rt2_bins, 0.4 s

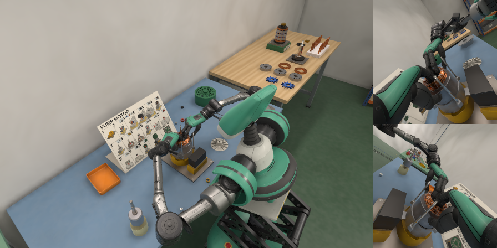R 450 21 153, 18 38 -91, 39 82 42, 21, tips 15 30 124, 24 66 125, 5 65 125, -10 43 56, -22 42 51. L 461 104 153, 10 -43 -90, -24 87 -44, 21, tips 16 -28 124, 25 -63 125, 11 -63 125, -11 -43 56, -22 -41 51. Base. Camera -95 751 1056, 45 -59 -66, -81 -59 -3

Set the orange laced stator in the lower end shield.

0 128 128 121 128 128 128 239 127 127 129 128 127 127 128 128 128 128 128 128 128 128 128 128 128 121 128 128 128 240 129 128 127 129 128 128 128 126 129 128 128 128 128 128 128 128 128 128
